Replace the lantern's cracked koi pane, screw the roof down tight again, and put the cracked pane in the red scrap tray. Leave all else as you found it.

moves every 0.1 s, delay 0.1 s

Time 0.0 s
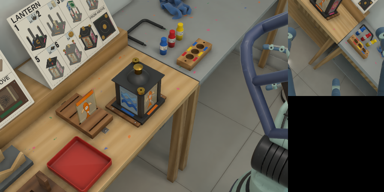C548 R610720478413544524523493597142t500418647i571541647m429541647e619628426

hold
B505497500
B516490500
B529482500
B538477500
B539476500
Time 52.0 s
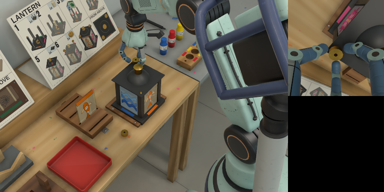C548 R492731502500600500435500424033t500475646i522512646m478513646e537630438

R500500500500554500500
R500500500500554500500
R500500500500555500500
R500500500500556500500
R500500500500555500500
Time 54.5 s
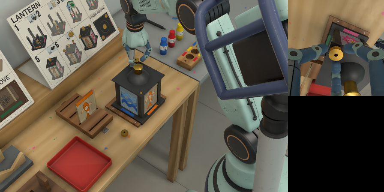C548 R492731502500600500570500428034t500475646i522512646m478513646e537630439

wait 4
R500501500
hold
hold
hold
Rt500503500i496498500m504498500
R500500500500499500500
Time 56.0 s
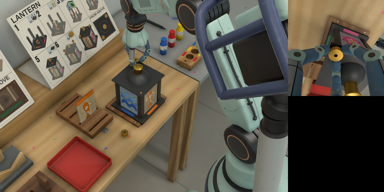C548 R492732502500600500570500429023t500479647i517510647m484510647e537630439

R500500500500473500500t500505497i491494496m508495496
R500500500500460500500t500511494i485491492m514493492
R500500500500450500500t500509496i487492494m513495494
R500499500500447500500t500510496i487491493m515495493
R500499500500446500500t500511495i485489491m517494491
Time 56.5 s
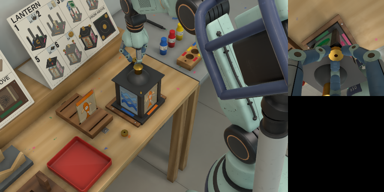C548 R492732502500600500599500489020t500481645i515510646m484507646e536630439

R500499500500445500500t500512495i483488490m519494490
R499499500500444500500t500514493i481487488m521493488
R499499500500446500500
R500499500500446500500t500513494i481486488
R500499500500445500500
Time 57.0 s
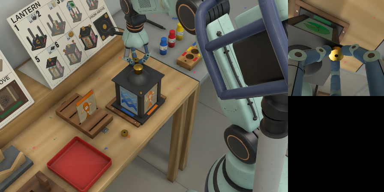C548 R493732502500600500551499586019t500482645i515510646m485508646e537630438

R499499500499445500500
R499499500499446500500
R499499500500445500500m522494488
R499499500500446500500
R499499499500446500500
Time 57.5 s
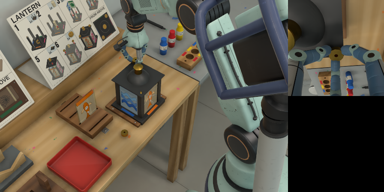C548 R493732502500600500460500592019t500482645i515510646m485508646e537630438

R499499499500446500500
R499499499500445500500
R499499499500446499500
R499498499500446499500
R499498499500444500500
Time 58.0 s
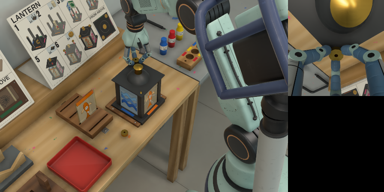C548 R492731503500600500401500512019t500482645i516509646m485508646e537630438

R500499499500446500500
R500498499500446500500i481486488m522495488
R500498499500444499500
R500499499500445499500
R500498499500445500500
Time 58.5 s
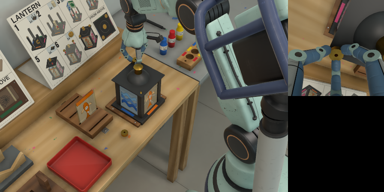C548 R492731502500600500441500420019t500482646i516509646m486508646e537630439

R501498499500446500500
R501498499500447500500
R501498499500455500500
R501498500500465500500
R501498500500481500500
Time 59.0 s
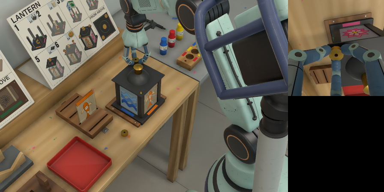C548 R492731502500600500530500404019t500482646i517509646m486509646e537630438

hold
R501498500500499500500
hold
Rt500510495i485491491m515495492
Rt500503499i495497498m506499498
Rt500499500i501500500m499501500
R501499500500501500500t500497500i503501500m498502500
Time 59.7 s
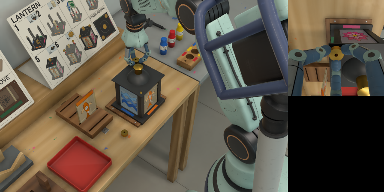C548 R492731502500600500540500409021t500481646i517509647m485509646e537630438

R501499500500504500500t500496500i504502500m497502500
R500499500500514500500
R500500500500527500500t500499500
R500500500500540500500t500499500i502501500m497502500
R500500500500550500500t500499500i501501500m497502500
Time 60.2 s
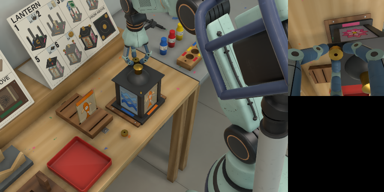C548 R492731502500600500519500402029t500477646i521511647m482511646e537630438

R500500500500554500500
R500500500500555500500t500499500i500501500m498501500
R500499500500555500500
R500499500500555500500
R500500500500554500500
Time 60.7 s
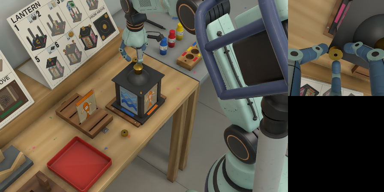C548 R492731502500600500427500432034t500475646i522512647m478513646e537630438

R500500500500555500500
R500500500500554500500
R500500500500554500500
R500500500500554500500
R500500500500554500500
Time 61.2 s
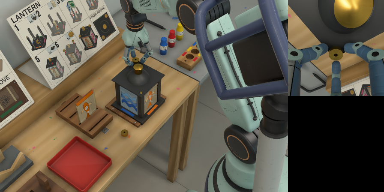C548 R492731502500600500404500529034t500475646i522512647m478513646e537630438

R500500500500554500500
R500500500500554500500
R500500500500554500500
R500500500500555500500
R500500500501555500500
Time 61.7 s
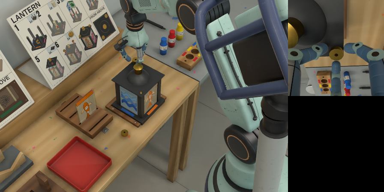C548 R492731502500600500475500597034t500475646i522512647m478513646e537630438

R500500500501554500500
R500500500500554501500
R500501500500554501500
R500501500500555500500
R500500500500554500500
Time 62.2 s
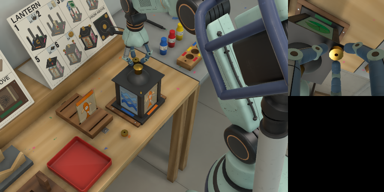C548 R492731502500600500572500569034t500475646i522512647m478513646e537630438

R500500500500555500500
R500501500500555500500
R500501500500555500500
R500501500500554500500
R500501500500546500500
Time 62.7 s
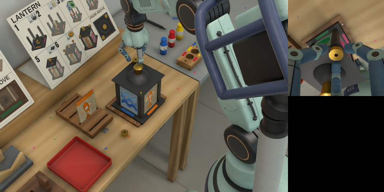C548 R492731502500600500596500473034t500475646i522512647m478513646e537630439

R500500500500534500500
R500500500500520500500
hold
hold
hold
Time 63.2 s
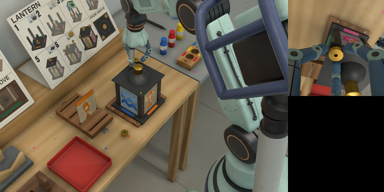C548 R492731502500600500569500427034t500475646i522512647m478513646e537630439

Rt500504501i495497500m504497501
Rm504497501
R500500500500499500500t500504500i495497500m504497500
Rt500506500i495497500m506497500
Rt500506500i499500500m506497500
R500500500500497500500t500501500i498499499m502499499
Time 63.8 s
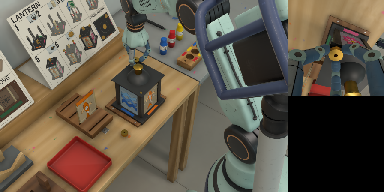C548 R492731502500600500570500428023t500480647i517510647m483510647e537630439

R500500500500486500500t500506497i490494495m509495495
R500500500500473500500t500511494i484490491m514491491
R500500500500460500500t500512494i484490491m515492491
R499500500500451500500
R499499500500447500500t500513494i484489491m516491491
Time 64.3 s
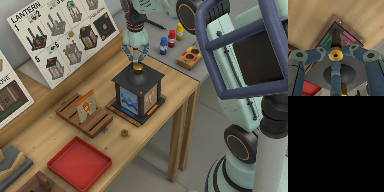C548 R493731502500600500592500460020t500482647i515510647m485509646e537630439

R500499500500445500500t500514493i482487489m518490490
R500499500500445500500t500515492i480486487m520488488
R500499500500445500500
R499499500500445500500i481486488
R499499500500445500500
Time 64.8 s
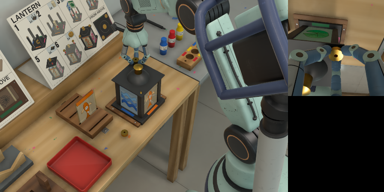C548 R492731502500600500581500558019t500482646i515510646m485509646e537630439

R500499499500445500500
R500499499500445500500
R500499500500446500500
R500498500500445500500
R500498499500445500500
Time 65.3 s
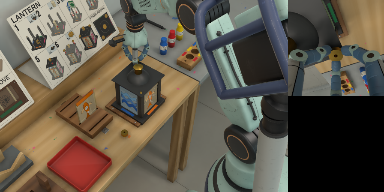C548 R492731502500600500491500600019t500482646i515510646m485509646e537630438

R500499499500446500500i482485488m520489488
R500499499500445499500
R500498499500445499500
R500498500499445500500
R500498500499445500500
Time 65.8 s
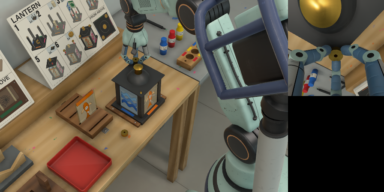C548 R492731502500600500409500542019t500482646i515509646m485509646e537630438

R500498499500445500500
R500498499501445500500
R500498500500445500500
R500498500500446499500
R501498500500446500500
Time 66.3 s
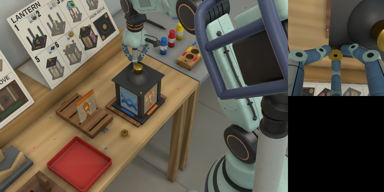C548 R492731502500600500419500442019t500482646i516509646m485509646e537630439

R501498500500445500500t500516492m518488489
R500498500500445500500
R500498500500446500500
R500498500500455500500
R500498501501464500500
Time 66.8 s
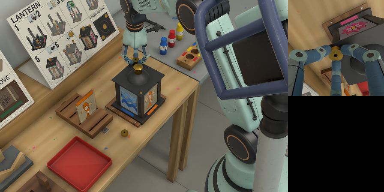C548 R492731502500600499516499401019t500482646i516509646m485509646e537630439

R500498501501480500500
hold
hold
Rt500512494i486488492m514491492
Rt500504499i495496498m505497498
Rt500499500i501500500m499500500
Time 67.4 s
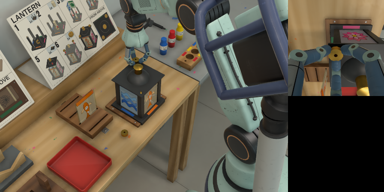C548 R492731502500600500540500409020t500482646i516509647m485509646e537630438

R500499500500504500500t500497500i502501500m497501500
R500499500500515500500t500495499i504502499m496502499
R500499500500527500500t500494500i505503499m494503499
R500500500500541501500t500496500i504502500
R500500500500550501500m497501500
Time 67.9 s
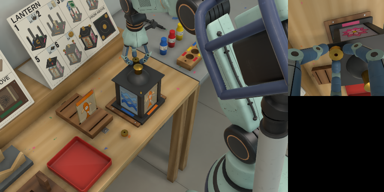C548 R492731502500600500502500400033t500475646i521512646m479512646e537630438

R500500500500554500500
R500499500500554500500
R500500500500555500500
R500500500500555500500
R500500500500555500500
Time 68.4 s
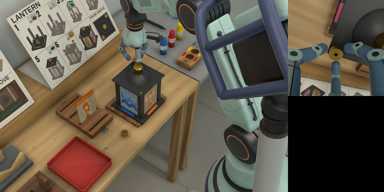C548 R492730502500600500421500439035t500474646i522513647m478512646e537630438

R500500500500554500500
R500500500500555501500
R500500500500555501500
R500500500500555500500
R500500500500554500500
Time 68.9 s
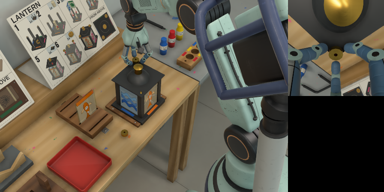C548 R492730502500600500408500538035t500474646i522513647m478512646e537630438

R500500500500555500500
R500500500500554501500
R500500500500554501500
R500500500500553500500
R500500500500554500500
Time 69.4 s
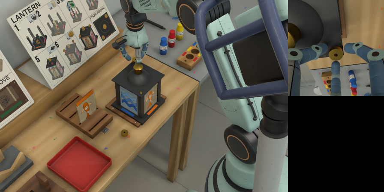C548 R492730502500600500487500599035t500474646i522513647m478512646e537630438

R500500500500554500500
R500500500500555500500
R500500500500555500500
R500501500500554500500
R500501500500555500500
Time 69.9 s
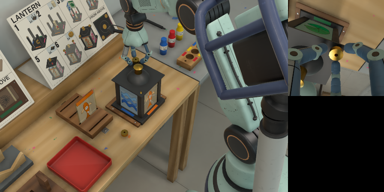C548 R492730502500600500579500562035t500474646i522513647m478512646e537630438

R500501500501555500500
R500501500501555500500
R500500500500554500500
R500500500500552500500
R500501500500546500500
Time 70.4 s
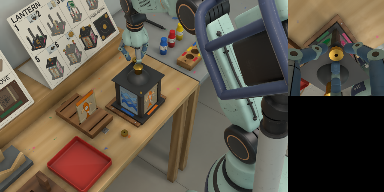C548 R492731502500600500593500463035t500474646i522513647m478512646e537630439

R500501500500534500500
R500500500500520500500
hold
hold
hold
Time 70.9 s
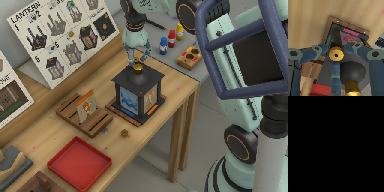C548 R492731502500600500569500428035t500474646i522513647m478512646e537630439

Rt500504501i495497500m503498501
hold
R500500500500499500500t500505500i495497500m504498500
Rt500506500i495497500m505498500
Rt500506500i497499500m505498500
R500500500500497500500t500501500i499500500m505497500
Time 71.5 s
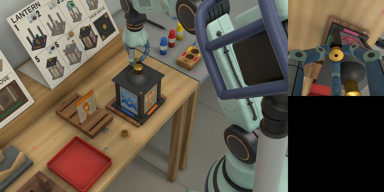C548 R492731502500600500570500428023t500481648i517510648m483510647e537630439

R500501499500486500500t500503498i496498498m502499499
R500501499500474500500t500509496i489493494m509495495
R500500500500460500500t500514494i483489491m515493492
R500500500500450500500
R500499500500446500500t500513494i484488491m516494492
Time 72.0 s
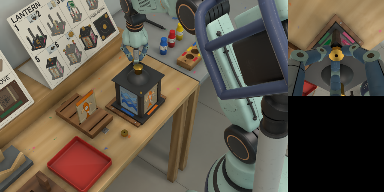C548 R492731502500600500595500469020t500482647i515511647m484508646e537630439

R500499500500445500500t500515493i482486489m518493490
R500499500500445500500t500516492i481485488m520492489
R500499500500445500500t500517492i480484487m521491488
R500499501500445500500m521492488
R500499501500445500500
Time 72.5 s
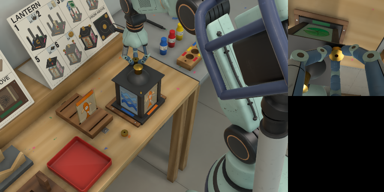C548 R492731502500600500575500566019t500483647i515511647m484508646e537630438

R500499501500445500500
R500499501500445500500
R499499501500446500500
R499499500500445500500
R499499500500445500500i481483487m522493488
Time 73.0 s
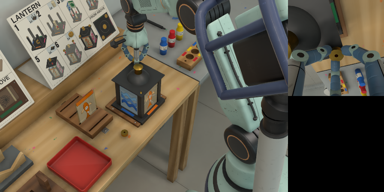C548 R493731502500600500470500595019t500483647i515510647m484508646e537630438

R499499500500446499500
R499499500500446499500
R499499500500445500500
R499499500500446500500
R499499499500445500500
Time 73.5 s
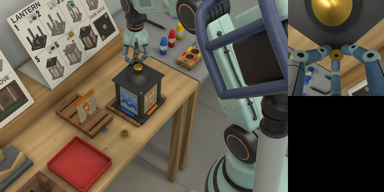C548 R493731503500600500405500532019t500483647i516509647m485508646e537630438

R499499499500445500500
R499499499500446500500
R499499499500445499500m521494488
R500499499500445499500
R500499499500445500500
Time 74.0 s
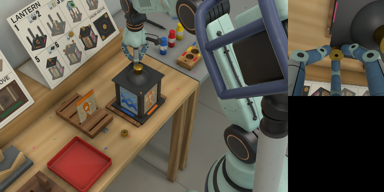C548 R492731503500600500425500434019t500483647i516509647m485508646e537630438

R500498499500446500500
R500498499500446500500
R500499499500446500500
R501499499500455500500
R501498500500466500500
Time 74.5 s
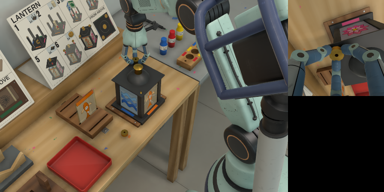C548 R492731502500600500523500403019t500483647i516509647m485509646e537630438

R501498500500480500500
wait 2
Rt500513494i484488491m515495493
R501499500500501500500t500504498i494496497m505498498
Rt500499500i501500500m499501500
R501499500500504500500t500497500i503501500m498502500
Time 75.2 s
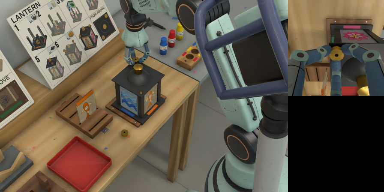C548 R492731502500600500540500408021t500482647i517510647m485509646e537630438

R501499500500515500500t500495500i504502500m496503500
R500499500500527500500t500493499i506503499m494504499
R500499500500540500500i504503499m495502500
R500500500500550500500t500498499i502501499m497501500
R500500500500554500500
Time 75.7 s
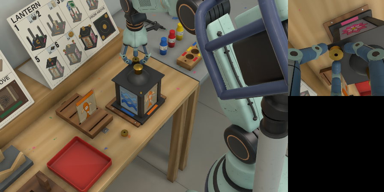C548 R492730502500600500491500400035t500474646i523513647m478513646e537630438

R500500500500554500500t500501500i499500500
R500499500500554500500
R500499500500554500500
R500500500500555501500
R500501500500555501500
